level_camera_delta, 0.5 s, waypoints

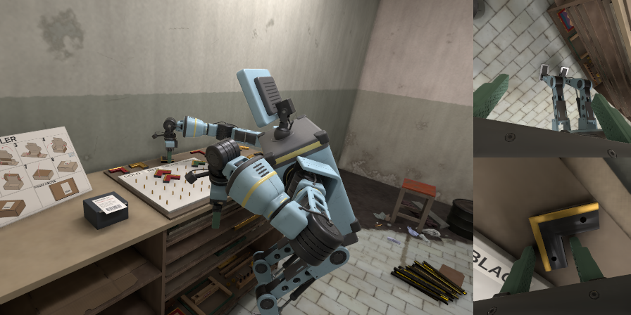R -329 596 1514, 0 100 0, -26 0 97, 47. L -12 444 747, -1 97 26, -1 -26 97, 110. Base. Camera 1486, 4 34 94, 99 -11 0

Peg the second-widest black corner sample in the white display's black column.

R500505500500500500460 L500500500 B500500500
